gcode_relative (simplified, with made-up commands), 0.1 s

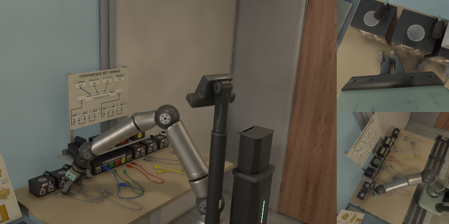R 597 291 21, 45 21 -87, 42 -91 0, 14. Base. Camera -650 1101 806, 62 -73 -28, -76 -65 4

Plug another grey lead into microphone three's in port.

G91 G1 X-2.2 Y10.6 Z6.0 A0.0 B0.0 C-3.0 S0.0
